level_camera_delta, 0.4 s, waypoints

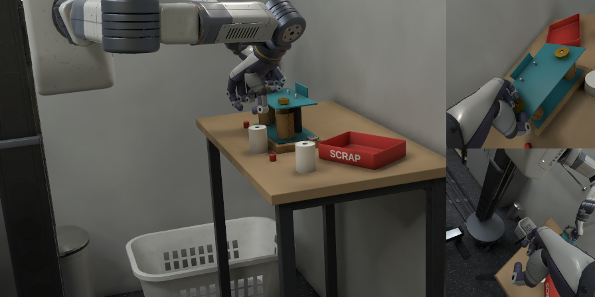R 25 362 1485, 0 100 0, -60 0 80, 21, tips 16 21 107, 17 72 107, 6 44 74, -10 40 66, -21 39 59. L 82 428 1976, -1 100 1, -100 -1 7, 18, tips 18 -24 107, 17 -70 108, 6 -43 74, -10 -40 65, -21 -39 58. Base. Camera 540, -2 28 96, 100 8 0

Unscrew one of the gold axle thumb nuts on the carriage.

R500501499500500500501t500499500i500500500m500500500r500500500l500500499 L502500500499547499501t499500500i500500500m500500500r500500500l500500502 B500500500
